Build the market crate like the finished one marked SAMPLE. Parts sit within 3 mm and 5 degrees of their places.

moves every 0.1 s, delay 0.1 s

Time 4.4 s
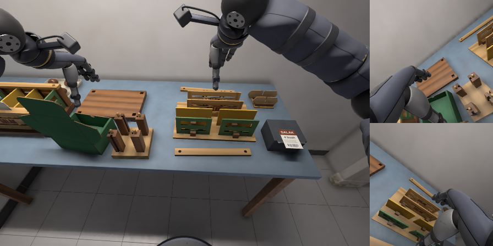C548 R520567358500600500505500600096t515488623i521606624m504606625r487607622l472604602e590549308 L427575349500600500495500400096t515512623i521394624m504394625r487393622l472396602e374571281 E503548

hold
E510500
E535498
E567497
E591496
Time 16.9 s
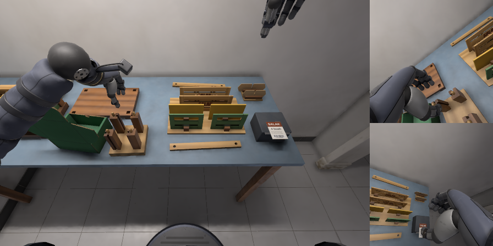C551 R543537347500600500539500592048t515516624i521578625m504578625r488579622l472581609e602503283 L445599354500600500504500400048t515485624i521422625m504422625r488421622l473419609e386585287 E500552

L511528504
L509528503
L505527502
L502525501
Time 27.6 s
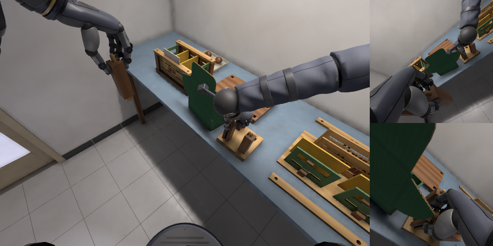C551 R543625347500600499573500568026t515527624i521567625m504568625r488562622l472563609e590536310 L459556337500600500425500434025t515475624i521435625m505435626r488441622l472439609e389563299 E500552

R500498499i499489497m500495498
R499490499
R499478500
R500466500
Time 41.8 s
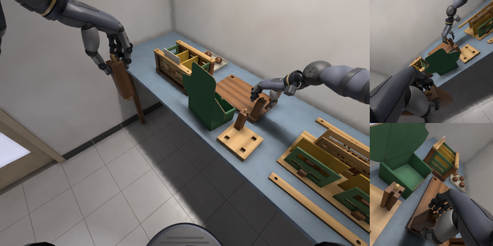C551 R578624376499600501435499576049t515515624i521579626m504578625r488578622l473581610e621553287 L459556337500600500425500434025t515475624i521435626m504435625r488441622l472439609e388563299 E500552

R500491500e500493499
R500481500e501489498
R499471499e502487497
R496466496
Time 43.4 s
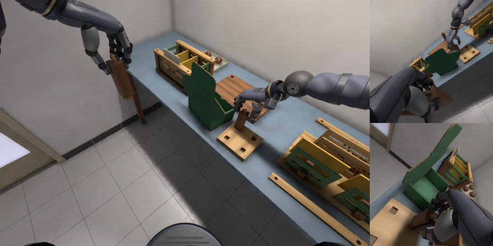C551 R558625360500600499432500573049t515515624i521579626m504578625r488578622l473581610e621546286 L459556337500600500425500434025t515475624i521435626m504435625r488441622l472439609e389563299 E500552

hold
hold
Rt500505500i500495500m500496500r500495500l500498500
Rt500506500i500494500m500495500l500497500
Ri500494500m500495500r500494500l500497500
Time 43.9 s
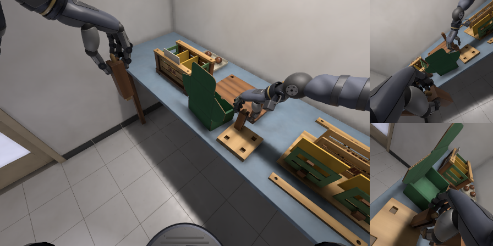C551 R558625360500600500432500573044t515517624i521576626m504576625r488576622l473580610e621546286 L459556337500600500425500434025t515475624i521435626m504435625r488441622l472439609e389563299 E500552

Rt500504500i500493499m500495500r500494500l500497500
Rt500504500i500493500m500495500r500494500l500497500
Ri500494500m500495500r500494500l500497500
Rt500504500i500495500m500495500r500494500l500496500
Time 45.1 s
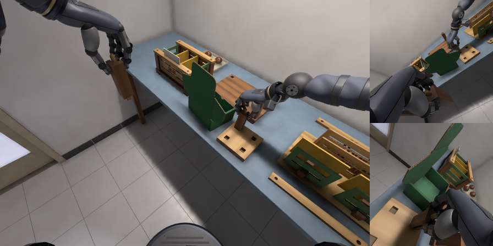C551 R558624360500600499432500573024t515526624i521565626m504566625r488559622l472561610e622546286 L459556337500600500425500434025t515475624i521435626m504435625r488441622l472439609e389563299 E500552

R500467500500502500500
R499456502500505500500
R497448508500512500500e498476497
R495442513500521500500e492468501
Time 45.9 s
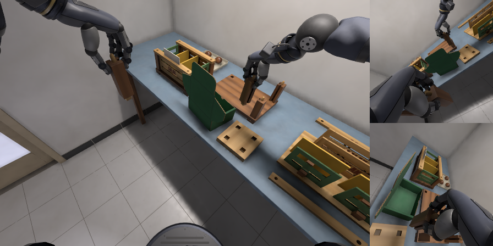C551 R555584368500600500472500596024t515526624i521565626m503565625r488559622l472560610e616526286 L459556337500600500425500434025t515475624i521435626m504435625r488441622l472439609e389563299 E500552

R496472511500519500500e482478508
R497482507500512500500
R499492503
hold
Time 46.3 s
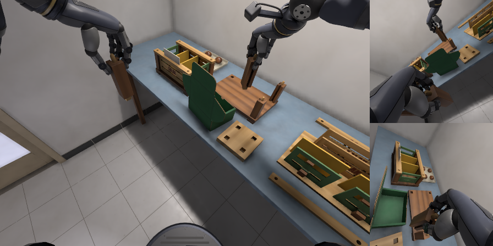C551 R554573372500600500497500600024t515526624i521565626m503565625r488559622l472560610e610519289 L459556337500600500425500434025t516475624i521435626m504435625r488441622l472439609e389563299 E500552

R500500500500500500500
hold
hold
R500500499 B507500498
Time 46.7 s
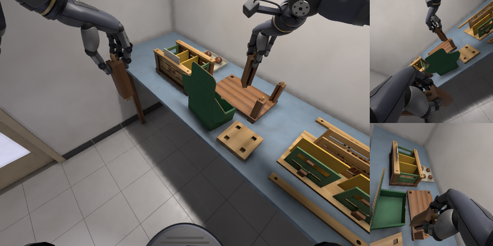C551 R553573372500600500498500600024t515526624i521565626m503565625r488559622l472560610e610519289 L459556337500600500425500434025t516475624i521435626m504435625r488441622l472439609e389563299 E500552

B518500494
B531500488
B542499484
B551499481
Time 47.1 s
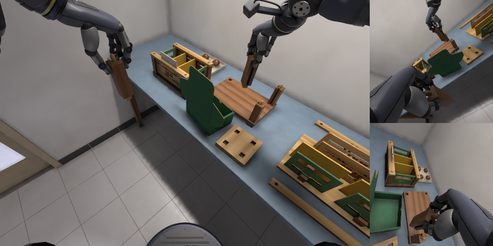C551 R554573372500600500497500600024t515526624i521565626m503565625r488559622l472560610e610519290 L459556337500600500425500434025t516475624i521435626m504435625r488441622l472439609e389563299 E500552

B558499479
L501500500 B562499478
B562499477
B560499478
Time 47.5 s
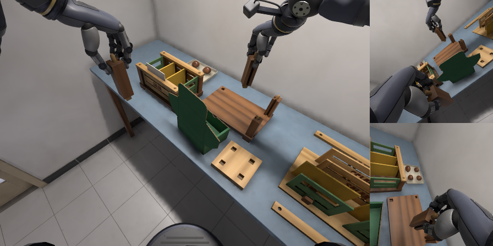C551 R554573372500600500497500600024t515526624i521565626m503565625r488559622l472560610e610519289 L459556337500600500425500434025t516475624i521435626m504435625r488441622l472439609e389563299 E500552

Lt500483496m501506498 B556499479
B550499482
B540499486
L499498497 B528499490
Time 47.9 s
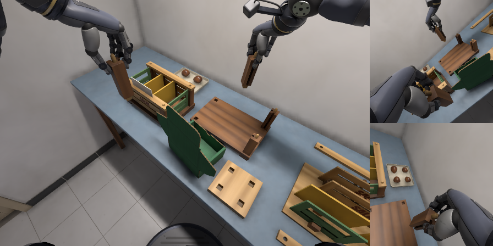C551 R553574372500600499497501600024t515526624i521565626m503565625r488559622l472560610e610519288 L459556337500600499425500434025t515475624i521435626m505435626r488441622l472439609e389563298 E500552

B516500495
hold
hold
hold
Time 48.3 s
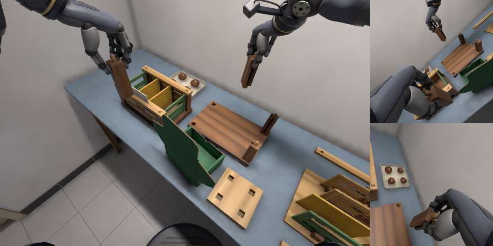C551 R554573372500600500497500600024t515526624i521565626m503565625r488559622l472560610e610519289 L459556337500600500425500434025t515475624i521435626m505435626r488441622l472439609e389563299 E500552

hold
hold
hold
hold
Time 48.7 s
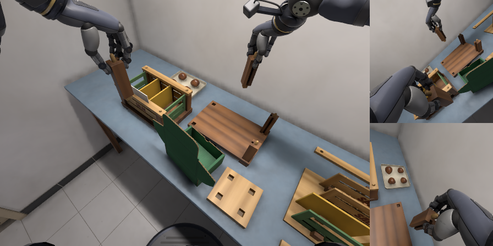C551 R553574372500600500497500600024t515526624i521565626m503565625r488559622l472560610e610519289 L459556337500600500425500434025t515475624i521435626m505435626r488441622l472439609e388563298 E500552

hold
R496506504500504500500
R491514511500510500500
R485524519500516500500
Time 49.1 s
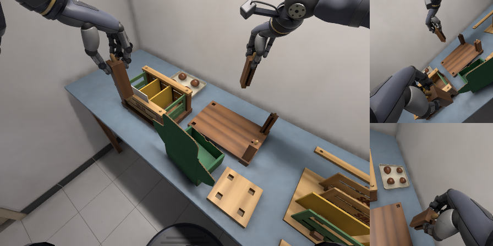C551 R552576375500600500504500600024t515526624i521565626m503565625r488559622l472560610e607519292 L459556337500600500425500434025t515475624i521435626m505435626r488441622l472439609e388563299 E500552

R480532524500520500500
R477539527500524500500e455507535
R476543529501525500500
R477545528501525500500
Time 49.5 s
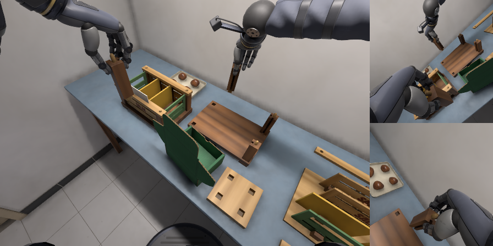C551 R542592386499600500537500593024t515526624i521565626m503565625r488559622l472560610e589523307 L459556337500600500425500434025t515475624i521435626m505435626r488441622l472439609e389563299 E500552

R479546526501523500500
R483544520501518500500e457530522
R488539514501513500500e469531515
R494529507e486528509
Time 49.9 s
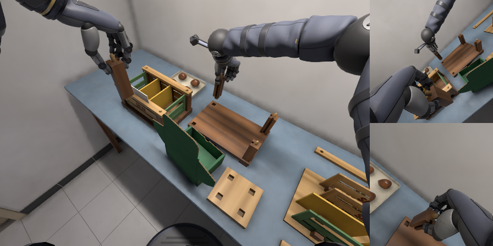C551 R535611395499600501562500579024t515526624i521565626m503565625r488559622l472560610e571537317 L459556337500600500425500434025t515475624i521435626m505435626r488441622l472439609e389563298 E500552

R499520501500502500500
R502509500
hold
hold
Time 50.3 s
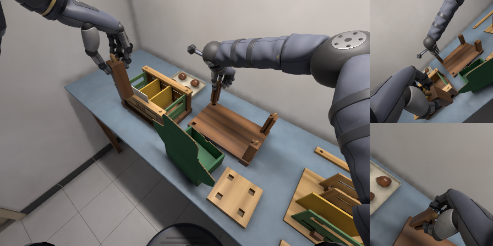C551 R535617396499600500563500578024t515526624i521565626m503565625r488559622l472560610e569542318 L459556337500600500425500434025t515475624i521435626m505435626r488441622l472439609e388563299 E500552

R499499499
hold
R500502500
R500504500
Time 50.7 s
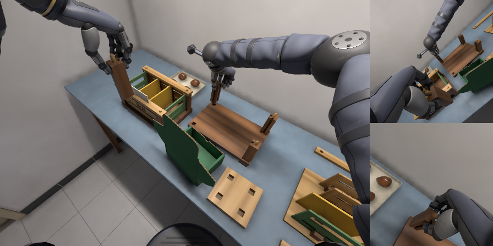C551 R534617396500600501563500578024t515526624i521565626m503565625r488559622l472560610e569542318 L459556337500600500425500434025t515475624i521435626m505435626r488441622l472439609e389563299 E500552

R500505500
R500505500
R500506499
R500507499
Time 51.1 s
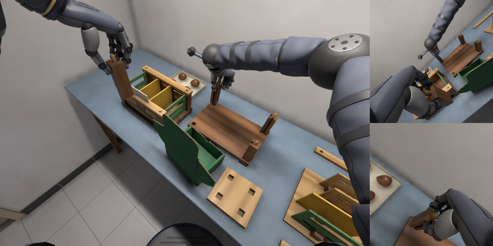C551 R534620396500600500563500578024t515526624i521565626m503565625r488559622l472560610e569543318 L459556337500600500425500434025t515475624i521435626m505435626r488441622l472439609e389563299 E500552

R500507500
R500506500
R500506500
R500506499
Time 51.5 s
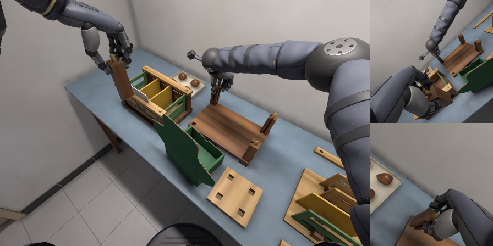C551 R534623396500600501563500578024t515526624i521565626m503565625r488559622l472560610e569545318 L459556337500600500425500434025t515475624i521435626m505435626r488441622l472439609e389563299 E500552

R500504499
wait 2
Rt501513497i500491497m501496498
Rt500504499i500497499m500499499
Rt500499500i500501500m500501500r500501500l500501500
R500500500t500498500i500502500m500502500r500503500l500503500
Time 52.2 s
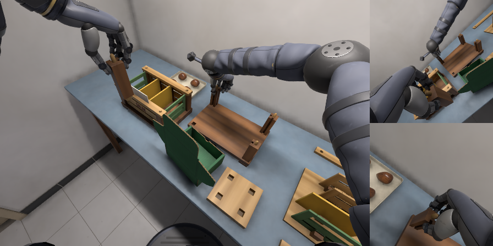C551 R534624396500600501563500578026t515525624i521566626m504566625r488559622l472560610e569546319 L459556337500600500425500434025t515475624i521435626m505435626r488441622l472439609e389563299 E500552

Rt500497500i500503500m500503500r500504500l500504500
Rt500496500i500504500m500504500r500505500l500505500
Rt500493500i500510500m500509500r500514500l500511500
Rt500495500i500508500r500511500l499515500
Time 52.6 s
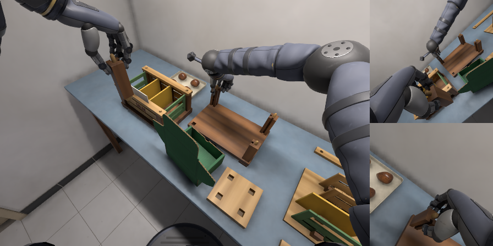C551 R534624396499600500563500578037t515520624i521572626m504572625r488567622l472567610e568546319 L459556337500600500425500434025t515475624i521435626m505435626r488441622l472439609e389563299 E500552

Rr500510500l500511500
Rl501506499
R500498500
R500489499l500501500
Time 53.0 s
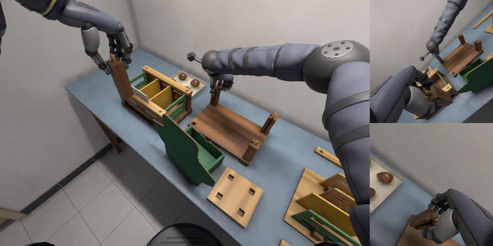C551 R534624396500600500563500578045t515517624i521577626m504577625r488576622l473579609e568546319 L459556337500600500425500434025t515475624i521435626m505435626r488441622l472439609e389563299 E500552

R500479499
R501468498500499500500
R505460496500498500500 Lt502483496
R517458487499495501500
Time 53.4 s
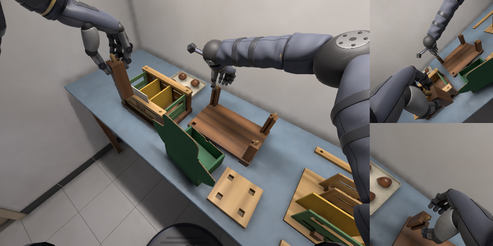C551 R535611395500600501562500579045t515517624i521577626m504577625r488576622l472579609e572539317 L459556337500600500425500434025t515475624i521435626m505435626r488441622l472439609e389563299 E500552

R529460476498491501500
R539467468498487501500
R544476464498485501500e561482464
R547483462498485501500e559489459
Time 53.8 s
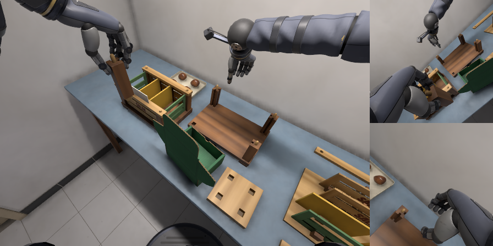C551 R550597382498600499547502588045t515517624i521577626m504577625r488576622l472579609e596529305 L459556337500600500425500434025t516475624i521435626m505435626r488441622l472439609e388563299 E500552

R546487462497485501500e557497455
R546491462497484501500e553504452
R546493462497484501500e547508450
R542495465497486500500
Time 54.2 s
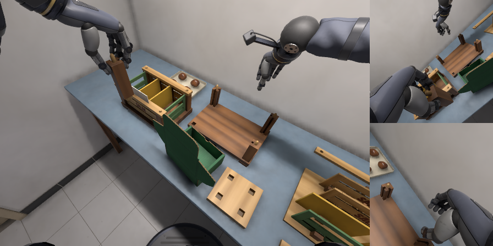C551 R570592366498600495525506597045t515517624i521577626m504577625r488576622l472579609e619530284 L459556337500600500425500434025t516475624i521435626m505435626r488441622l472439609e389563299 E500552

R536496471498488500500
R527498479498491500500
R518499486498494500500
R508500493499497500500
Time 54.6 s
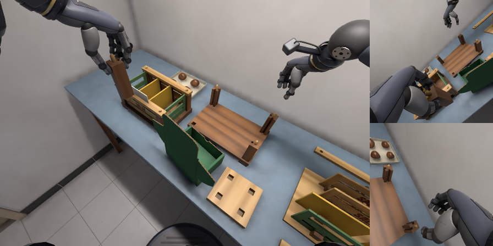C551 R583591356498600492511508599045t515517624i521577626m504577625r488576622l472579609e629535270 L459556337500600500425500434025t516475624i521435626m505435626r488441622l472439609e388563299 E500552

R503500498
hold
R500500500
hold
B500500492
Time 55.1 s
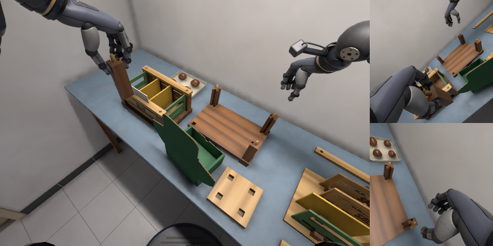C551 R584591355499600492510508599045t515517624i521577626m504577625r488576622l472579609e630536269 L459556337500600500425500434025t516475624i521435626m505435626r488441622l472439609e389563299 E500552

B500500479
R501500499 B500500464
R503500499500500500500 L503499500 B500500451
B500500441
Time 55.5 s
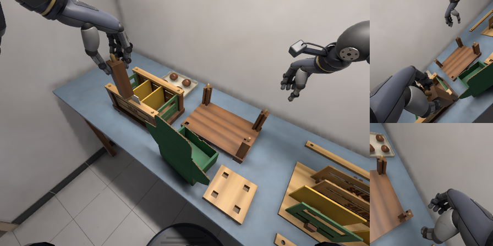C551 R584591355499600492510508599045t515517624i521577626m504577625r488576622l472579609e630536269 L459556337500600500425500434025t516475624i521435626m505435626r488441622l472439609e389563299 E500552

R502500499 B500500433
B500500429
L500500499 B500500427
B500500429
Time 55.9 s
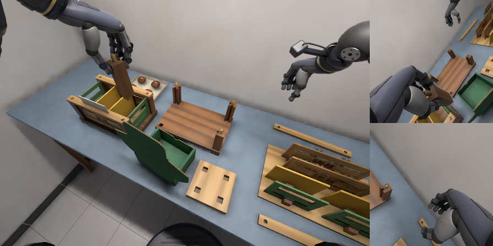C551 R584591355499600492510508599045t515517624i521577626m504577625r488576622l472579609e630536269 L459556337500600500425500434025t516475624i521435626m505435626r488441622l472439609e389563299 E500552

B500500434
B500500443
B500500454
R498499500 Lt500483495m499506498 B500500466
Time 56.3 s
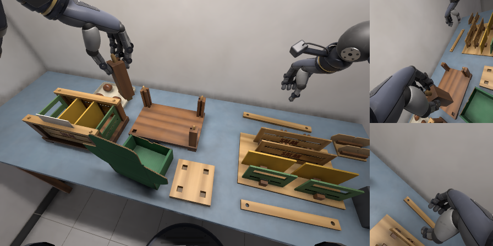C551 R584591355499600492510508599045t515517624i521577626m504577625r488576622l472579609e629536269 L459556337500600500425500434025t516475624i521435626m505435626r488441622l472439609e388563299 E500552

L498500500 B500500480
R498500501 L498500500
R498500501 L497500500
hold
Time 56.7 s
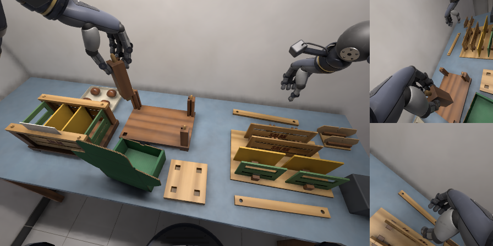C551 R583591355499600492510508599045t515517624i521577626m504577625r488576622l472579609e629536269 L459556337500600500425500434025t515475624i521435626m503435626r488441622l472439609e388563299 E500552

hold
L501499499
hold
hold
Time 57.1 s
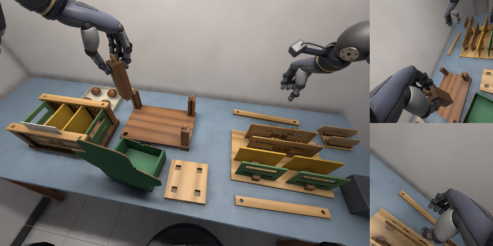C551 R583591355499600492510508599045t515517624i521577626m504577625r488576622l472579609e629536269 L459556337500600500425500434025t515475624i521435626m503435626r488441622l472439609e388563299 E500552

hold
L495507502500505500500
L491516505500511500500
L485527509500517500500
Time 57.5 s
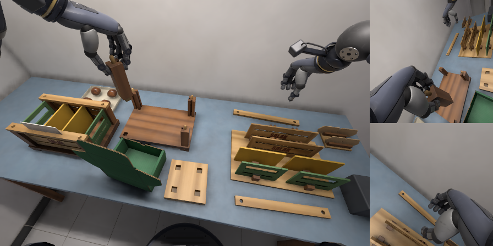C551 R583591355499600492510508599045t515517624i521577626m504577625r488576622l472579609e629536269 L457559338500600500420500440025t515475624i521435626m503435626r488441622l472439609e387566297 E500552

L479535512500523500500
L475544513499527500500
L475549514500529500500
L476552514500528500500
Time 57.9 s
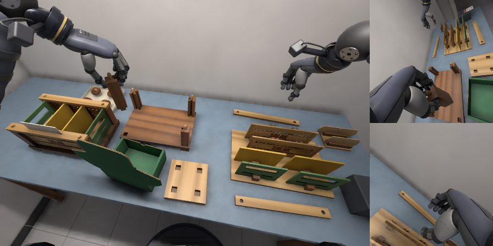C551 R584591355499600492510508599045t515517624i521577626m504577625r488576622l472579609e630536269 L447577344500600499403500475025t515475624i521435626m503435626r488441622l472439609e385576291 E500552

L477553513500527500500
L479555512501525500500
L482555510501521500500
L487551507500515501500
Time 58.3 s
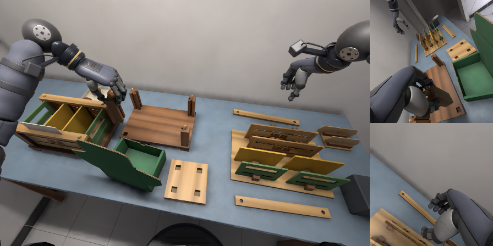C551 R584591355499600492510508599045t515517624i521577626m504577625r488576622l472579609e630536269 L438601349500600499401500511025t515475624i521435626m503435626r488441622l472439609e387584289 E500552

L492545504500510501500
L496533502501505500500
L499521501
L500509500
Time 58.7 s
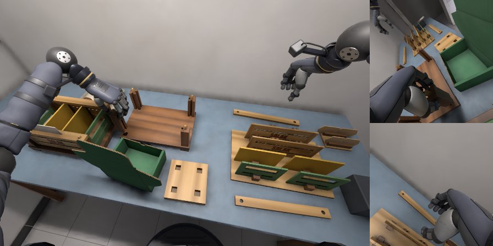C551 R584591355499600492510508599045t515517624i521577626m504577625r488576622l472579609e629536269 L435617350500600499402500520025t515475624i521435626m503435626r488441622l472439609e388589288 E500552

hold
hold
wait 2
L500502500500501500500
L500504500
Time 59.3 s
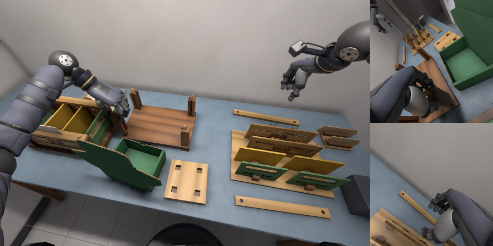C551 R584591355499600492510508599045t515517624i521577626m504577625r488576622l472579609e629536269 L435617350500600500402500520025t515475624i521435626m503435626r488441622l472439609e388589288 E500552

L500505500
L500505500
L500506500
L500506500
